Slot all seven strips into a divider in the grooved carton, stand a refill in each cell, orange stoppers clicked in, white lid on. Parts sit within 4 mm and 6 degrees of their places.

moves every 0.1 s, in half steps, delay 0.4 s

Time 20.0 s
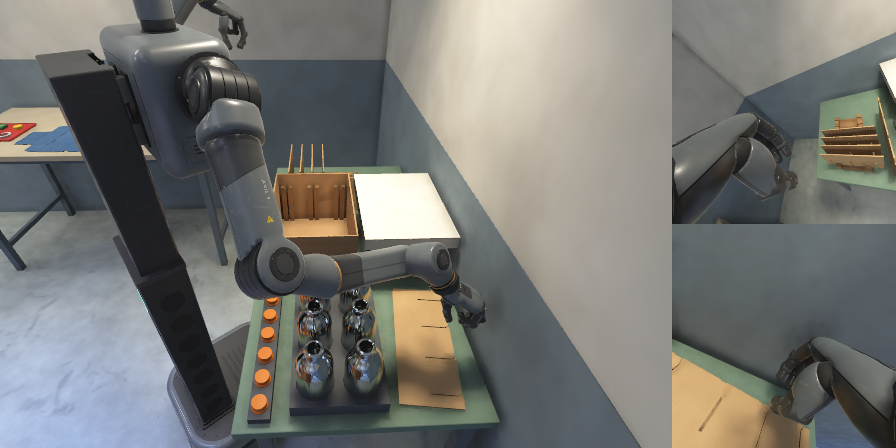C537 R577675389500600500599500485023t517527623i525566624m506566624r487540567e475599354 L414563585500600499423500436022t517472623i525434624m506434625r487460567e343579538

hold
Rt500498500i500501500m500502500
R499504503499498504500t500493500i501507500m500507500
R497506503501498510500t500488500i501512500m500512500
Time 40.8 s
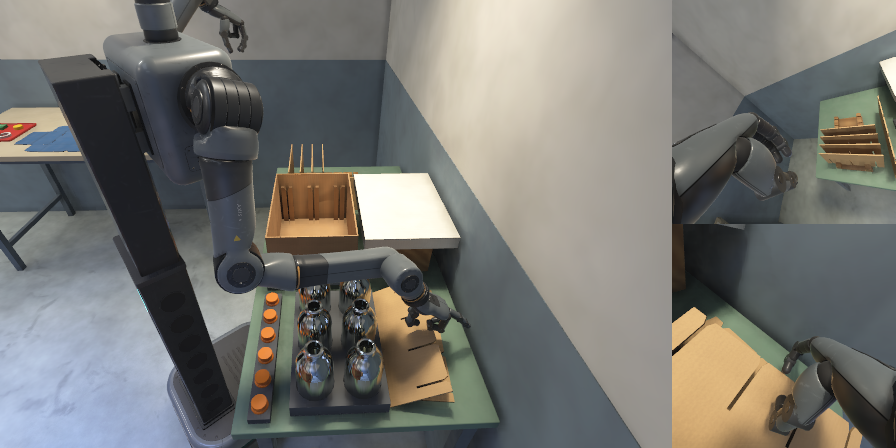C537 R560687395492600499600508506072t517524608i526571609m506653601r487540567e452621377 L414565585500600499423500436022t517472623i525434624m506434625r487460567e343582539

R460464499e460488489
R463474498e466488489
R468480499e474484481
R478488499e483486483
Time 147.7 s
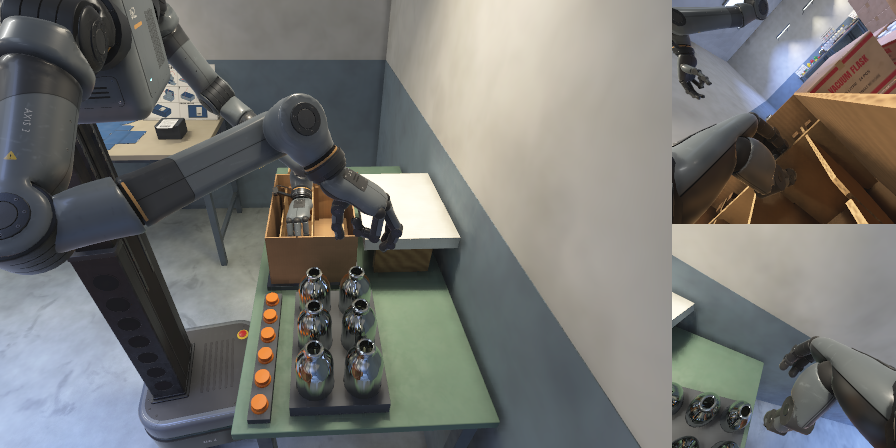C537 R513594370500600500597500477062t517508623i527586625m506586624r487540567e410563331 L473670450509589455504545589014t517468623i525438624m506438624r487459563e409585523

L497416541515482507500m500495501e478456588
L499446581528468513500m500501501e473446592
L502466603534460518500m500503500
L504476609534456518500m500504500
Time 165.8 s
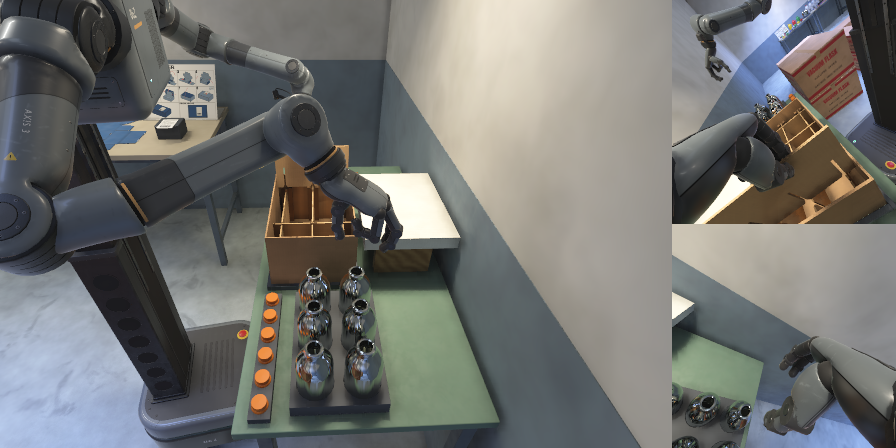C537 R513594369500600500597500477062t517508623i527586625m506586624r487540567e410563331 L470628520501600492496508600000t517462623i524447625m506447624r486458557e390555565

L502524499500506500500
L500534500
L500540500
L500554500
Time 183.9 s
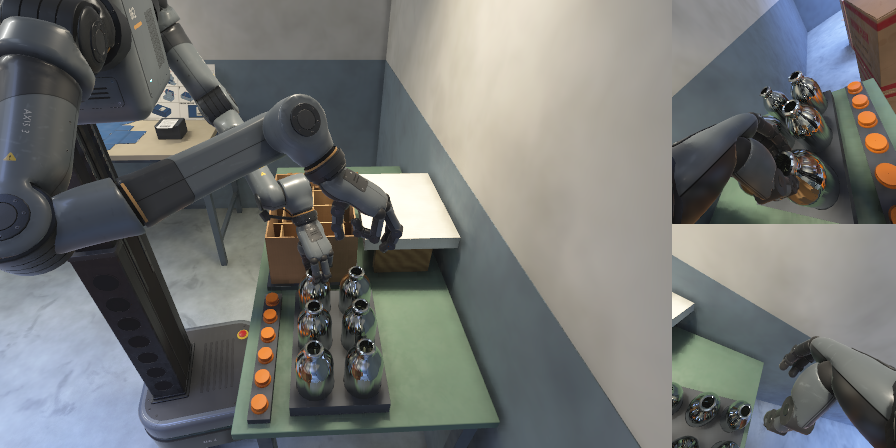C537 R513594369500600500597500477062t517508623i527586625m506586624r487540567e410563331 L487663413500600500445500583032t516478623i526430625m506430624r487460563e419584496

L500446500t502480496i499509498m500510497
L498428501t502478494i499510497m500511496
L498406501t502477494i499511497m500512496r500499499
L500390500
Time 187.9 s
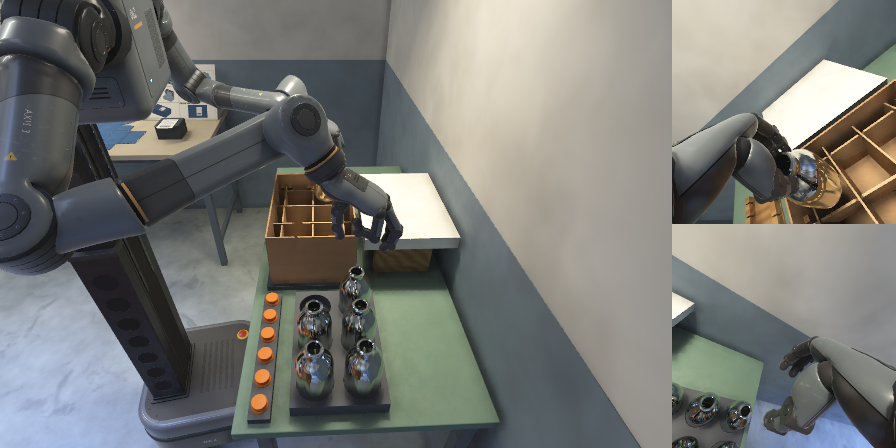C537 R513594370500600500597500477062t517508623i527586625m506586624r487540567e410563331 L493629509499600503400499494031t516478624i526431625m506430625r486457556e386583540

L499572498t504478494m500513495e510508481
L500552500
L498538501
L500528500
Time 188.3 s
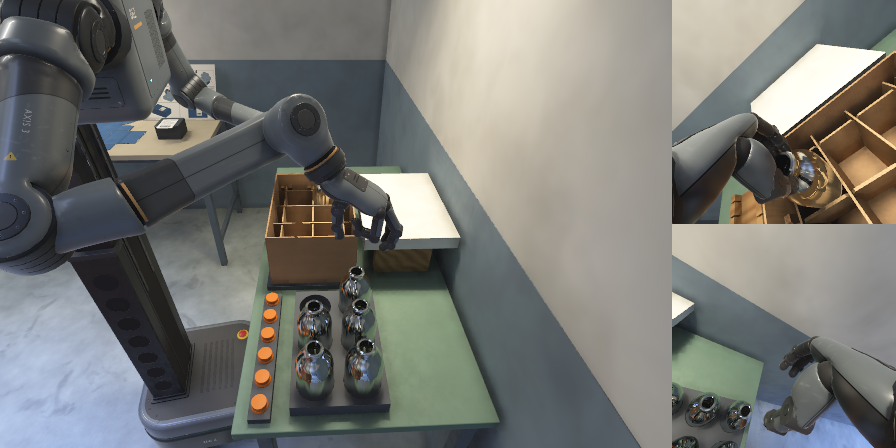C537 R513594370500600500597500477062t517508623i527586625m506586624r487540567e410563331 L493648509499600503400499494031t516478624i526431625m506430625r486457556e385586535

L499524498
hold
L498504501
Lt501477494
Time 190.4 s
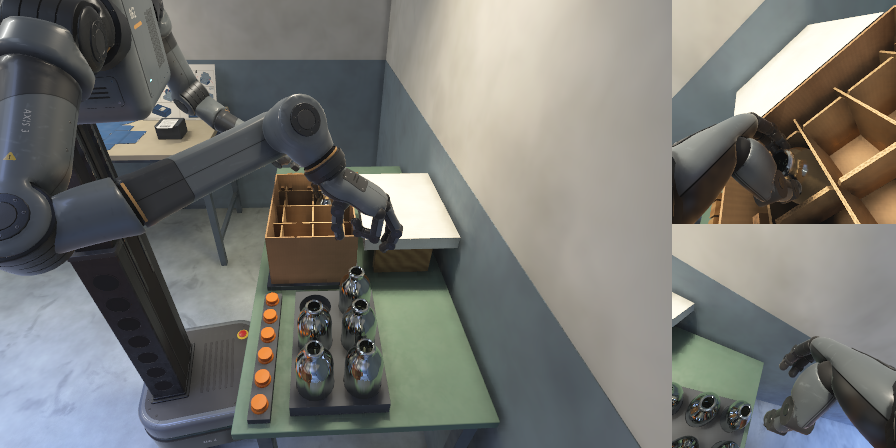C537 R513594369500600500597500477062t517508623i527586625m506586624r487540567e410563331 L493665509499600503400499494045t517484624i526423624m506421625r487460564e387588530

hold
R500514513500494500500 L500480500
R501532527500486500500 L498456501
R503552544500476500500 L499430503498498501500
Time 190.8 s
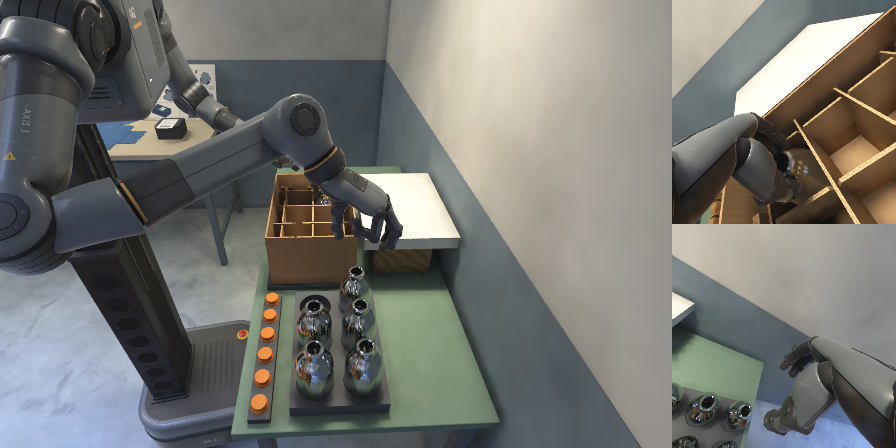C537 R513594369500600500597500477062t517508623i527586625m506586624r487540567e410563331 L493664509499600503400499494044t517484624i526423624m506423625r487460566e388588530

R505570557500468500500 L496412508496498499500
R506584572500462500500 L486402532496492499500
R506590578501458497500 L474404560497482499500e463476545
R505594581501456497500 L468410577498476501500
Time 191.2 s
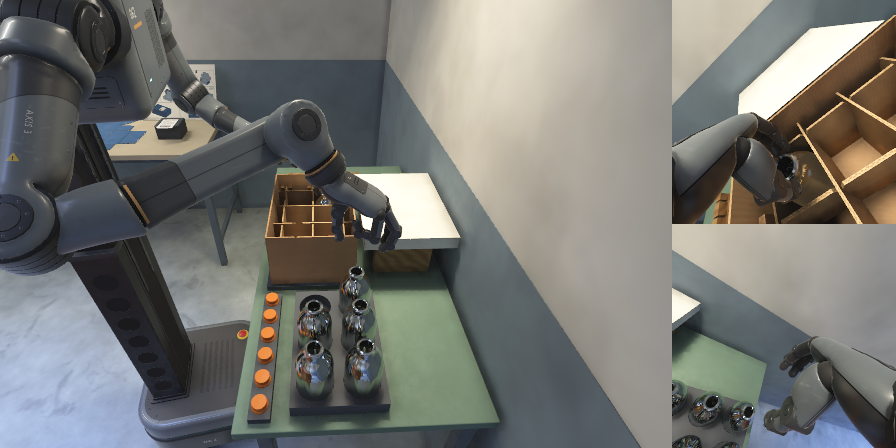C537 R513597372500600500598500482062t517508623i527586625m506586624r487540567e410563332 L493660509499600503400499494044t517484624i526423624m506423625r487460566e386588531

R503596582502456499500 L465416587498474501500
R505596581502456499500 L463418589500474500500
R506594578502456499500 L462420590501474502500
R506586570502462499500 L463420587501472502500
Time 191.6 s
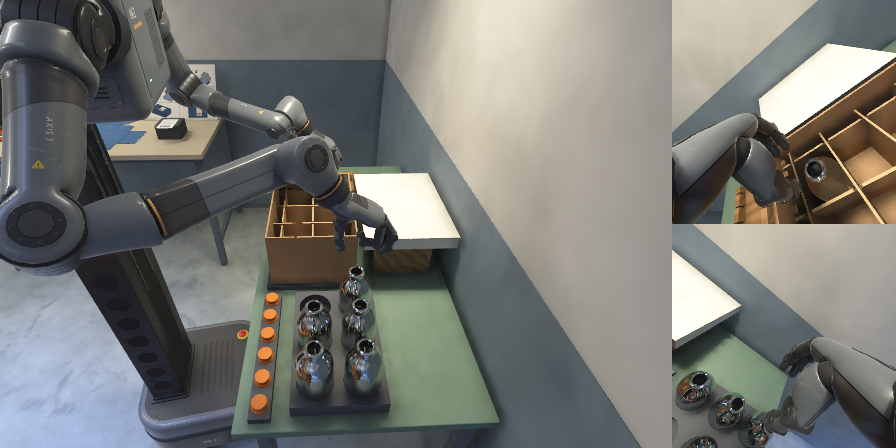C537 R515614386500600499600500509062t517508623i527586625m506586624r487540567e413567335 L490640515500600500401500487044t517484624i526423624m506423625r487460566e380584539

R505574557502470499500 L463420587501472502500
R502556537502480499500 L463420589501474502500
R500540517500490500500 L463420589500474500500e475468526
R499520504 L465426580500476500500
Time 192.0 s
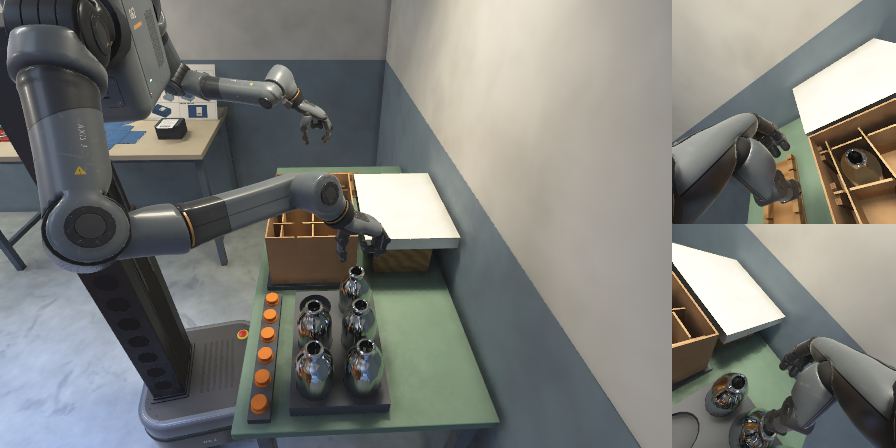C537 R516635404500600500591500541062t517508623i527586625m506586624r487540567e421573342 L483622534500600499405500468044t517484624i526423624m506423625r487460566e371578546

R498506501 L471438568501480502500
L479456550501484502500
L488470532500490500500
L495484515502494499500
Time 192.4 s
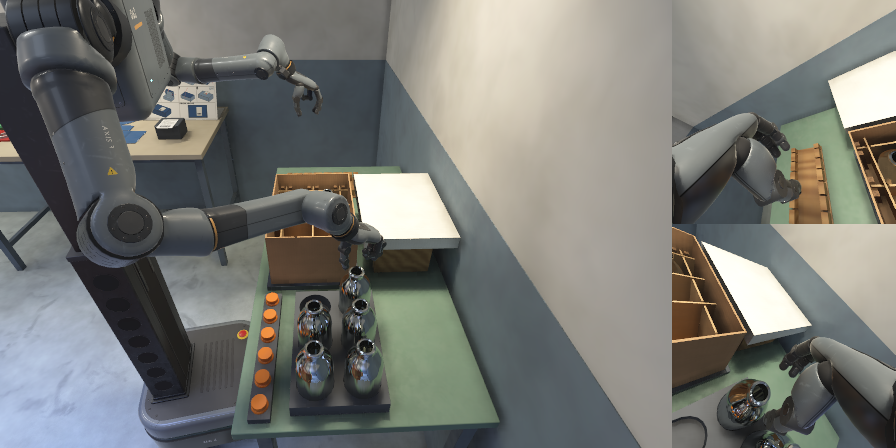C537 R517648412500600500584500555062t517508623i527586625m506586624r487540567e426576348 L475605553500600499413500450044t517484624i526423624m506423625r487460566e365572551

hold
hold
R498514507t500504500i500497500m500497500
R496530514t500507500i500495500m500495500
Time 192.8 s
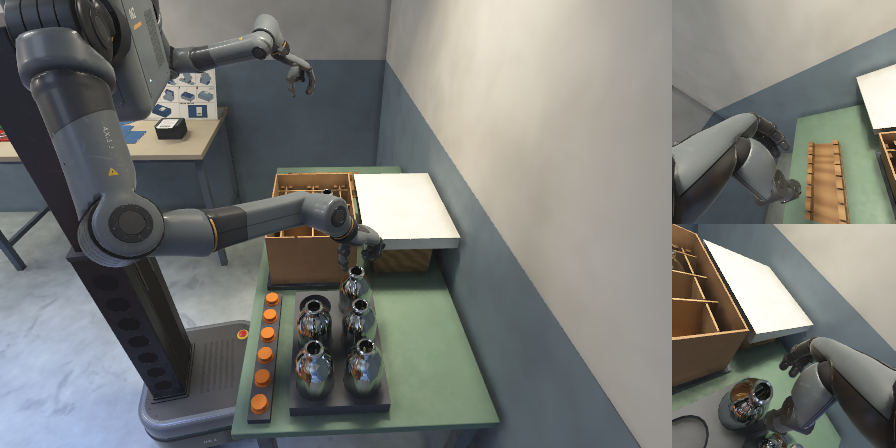C537 R516649412500600500584500555062t517508623i527586625m506586624r487540567e426576348 L470594565500600499420500440044t517484624i526423624m506423625r487460566e362569554

R495544517502498499500m500495500
R496550514t500505500i500495500m500495500
R498546507t500504500i500495500m500495500
R499534503i500495500m500495500 L500500500
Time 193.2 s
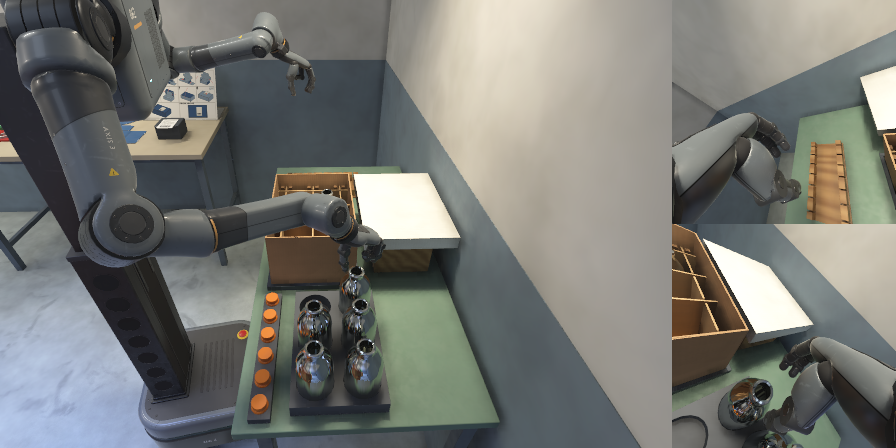C537 R516650413500600500584500555061t517508623i527585625m506585624r487540567e426577349 L470594565500600500421500439044t517484624i526423624m506423625r487460566e363569554

R498518501t500503500i500495500m500495500
Rt500503500i500495500m500495500
Rt500503500i500495500m500495500
R500500500t500503500i500495500m500495500
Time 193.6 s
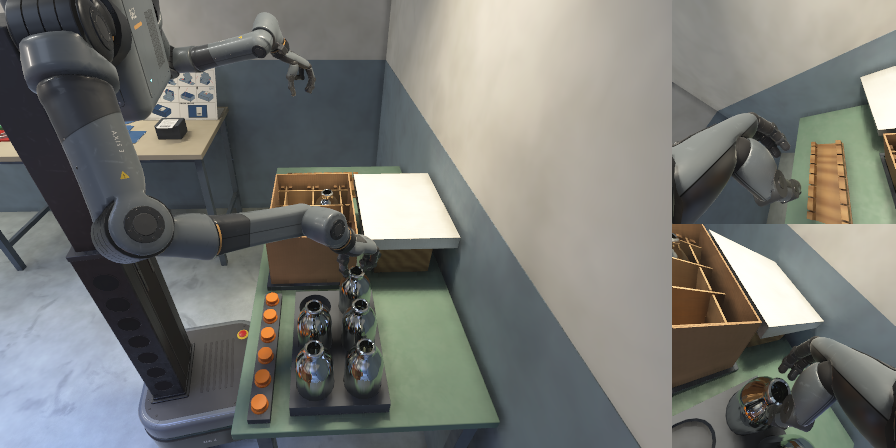C537 R516660416500600500583500555047t517516623i526579625m506579625r487540567e426580354 L470594565500600500421500439044t517484624i526423624m506423625r487460566e363569554

Rt500503500i500495500m500495500
Rt500499500i500495500m500501500
Rt500503500i500498500m500498500
Rt501513498i500496499m500495498r500500498
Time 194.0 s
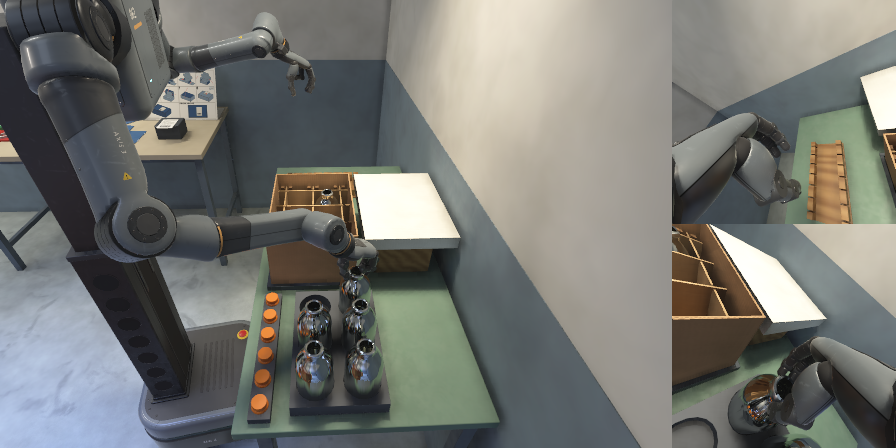C537 R516662416500600500583499555037t517519623i526573625m506572625r487540567e426581355 L470594565500600500421500439044t517484624i526423624m506423625r487460566e363569554

Rt501521496i499492498m500490497r500500497
Rt501516497i499493498m500493497r500500497
Rt501516497i499491498m500491498r500500497
Rr500500497
R500498500t501517496m500491497r500500497
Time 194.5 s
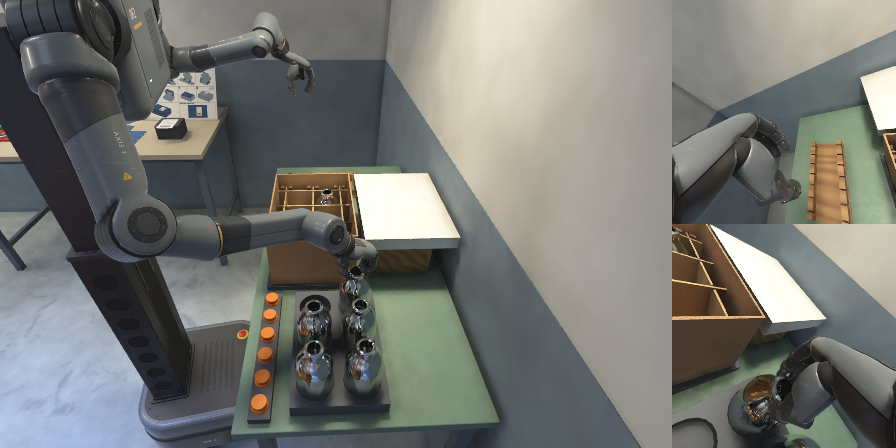C537 R516662416500600500583499555033t517521623i526569625m506570625r487540565e426581355 L470594565500600500421500439044t517484624i526423624m506423625r487460566e363569554

R500484500r500500497
R500466500t502518496m500491497
R502442499t502519496i499491498m500490497r500501497
R502422499t502521495i499490497m500489496
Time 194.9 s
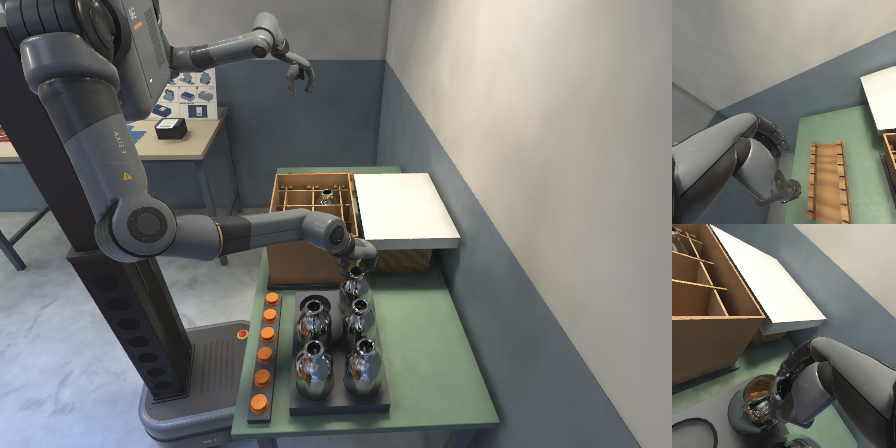C537 R516662416500600500583499555032t517521623i525568625m506569625r487540561e426581355 L470594565500600500421500439044t517484624i526423624m506423625r487460566e363569554

R501402502t502523494i499489497m500488496
R501386502r500501499
R499374503
R497370510r500501499
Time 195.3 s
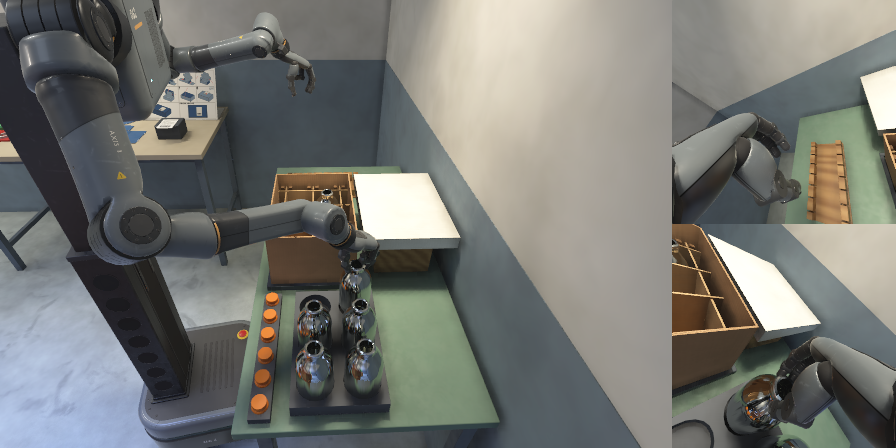C537 R516653416501600500583499555032t517521623i525568625m506569625r487541558e426579352 L470594565500600500421500439044t517484624i526423624m506423625r487460566e363569554

R485382535500494500500e525466481
R469398564500490500500
R454432592499486503500
R445466610501482502500
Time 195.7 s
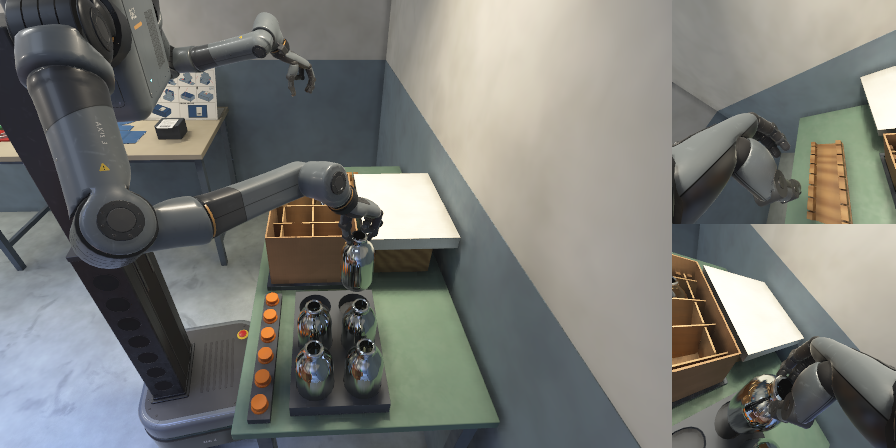C537 R516628416501600500583499555031t516521623i525568625m506569625r487542557e427573344 L470594565500600500421500439044t517484624i526423624m506423625r487460566e363569554

R444486617500480500500
R440494619500480500500
R440498619501480502500
R440498619503480501500
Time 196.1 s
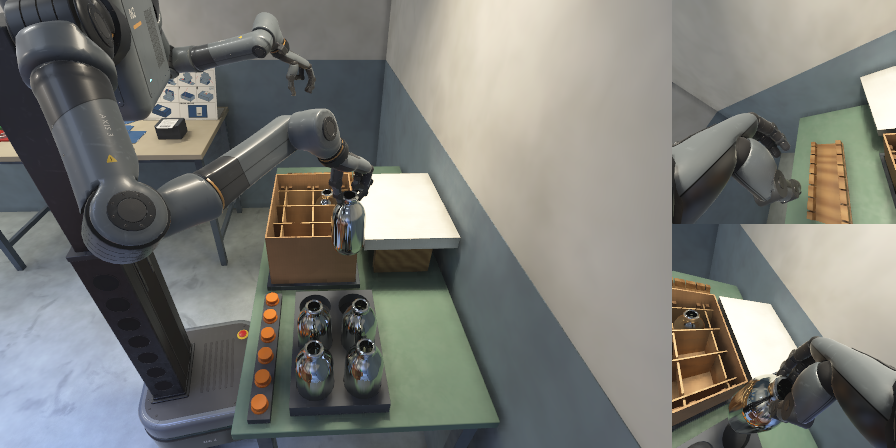C537 R508611431500600500578500562031t516521623i525568625m506569625r486543556e432569344 L470594565500600500421500439044t517484624i526423624m506423625r487460566e363568554

R440498619502480499500
R441498616500482500500
R440496619500482500500
R441496616502480499500t504522494
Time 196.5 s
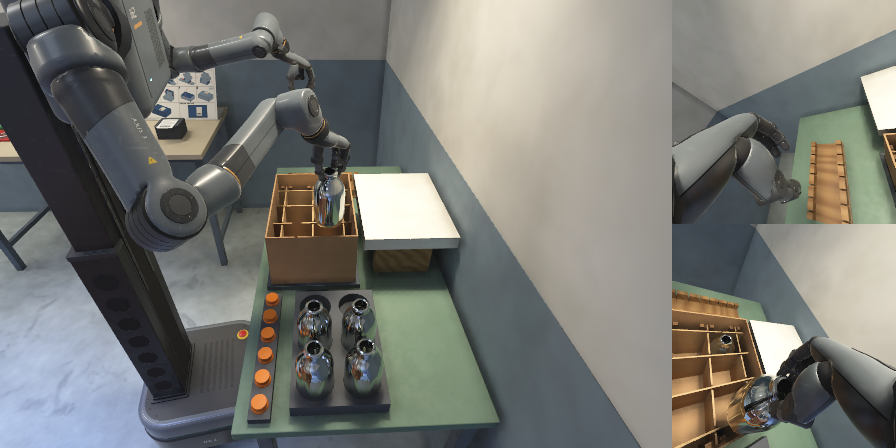C537 R495610457500600500568500573031t516521623i525568625m506569625r486543556e439576357 L470594565500600500421500439044t517484624i526423624m506423625r487460566e362568554

R445498608502482499500
R450498598502484499500
R457498583503486501500
R465496563503490501500
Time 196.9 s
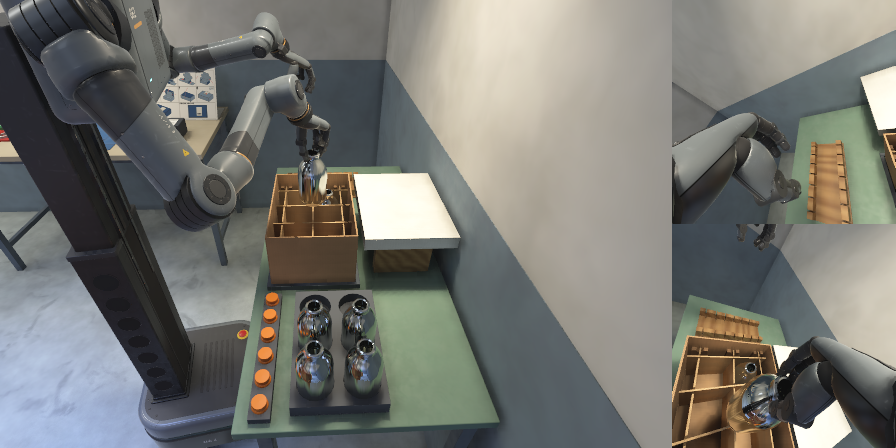C537 R483610483500600500557500582031t516521623i525568625m506569625r486543556e444581375 L470594565500600500421500439044t517484624i526423624m506423625r487460566e363568554

R475498545502492499500e511492537
R485498529500494500500e520486521
R494498513e516488509
hold
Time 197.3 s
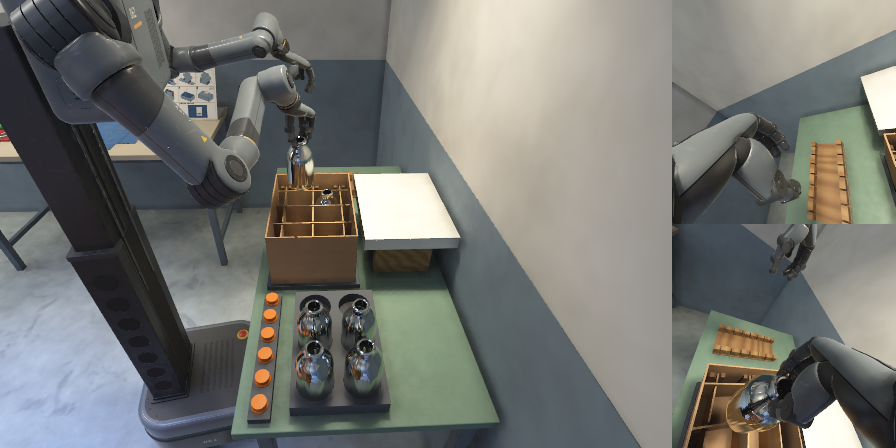C537 R472610503500600500547500588031t518521623i525568625m506569625r486543556e447581392 L470594565500600500421500439044t517484624i526423624m506423625r487460566e362568554

R499498498502500499500t501522494
hold
hold
R499516503
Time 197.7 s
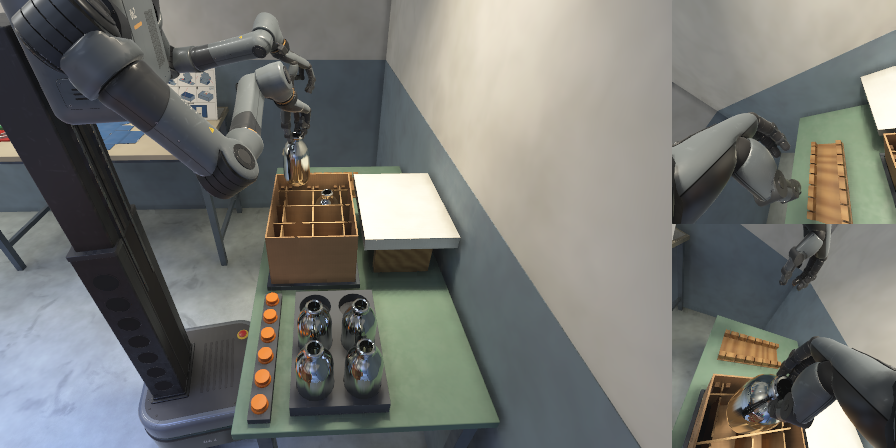C537 R470610509500600500544500590031t518521623i525568625m506569625r486543556e450579398 L470594565500600500421500439044t517484624i526423624m506423625r487460566e363569554

R499536503
R499554503
R499564504499500498500
R497568503
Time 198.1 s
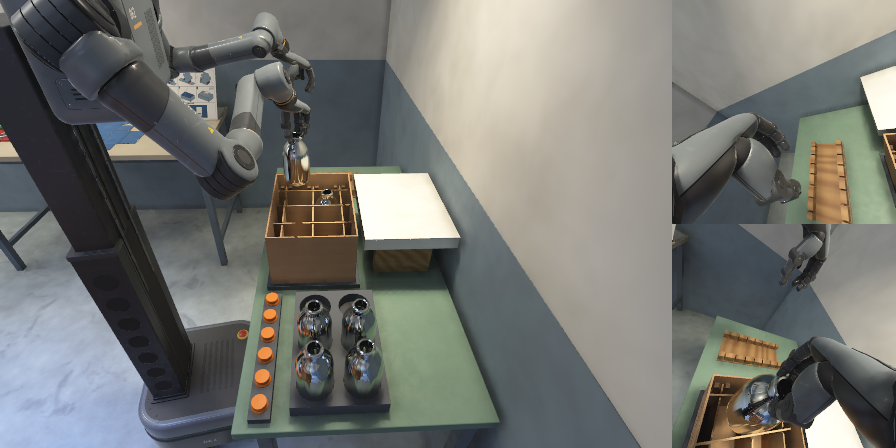C537 R470610508500600501544499590031t517521623i525568625m506569625r486543556e450579398 L470594565500600500421500439044t517484624i526423624m506423625r487460566e363569554

R498564501
R497570499
R499578498
R500588500
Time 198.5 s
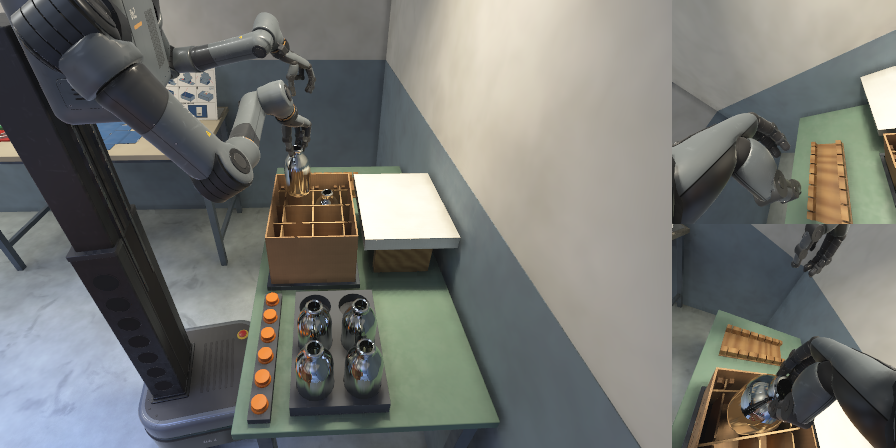C537 R469623509501600500544500590031t517521623i525568625m506569625r486543556e447581398 L470594565500600500421500439044t517484624i526423624m506423625r487460566e363569554

R498594501
R498584501e483508517
R497570499e487504517
R499550498
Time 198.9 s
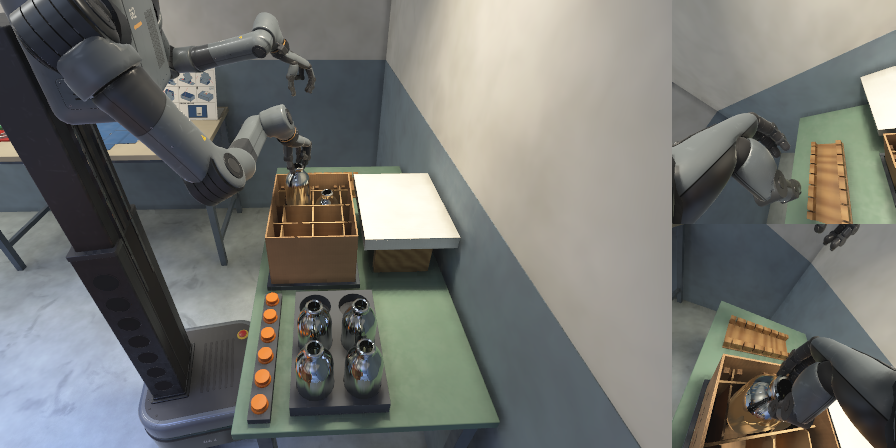C537 R470639509501600500544500590031t517521623i525568625m506569625r486543556e443583399 L470594565500600500421500439044t517484624i526423624m506423625r487460566e363569554

R499538498
R500528500
R500522500
R500510500
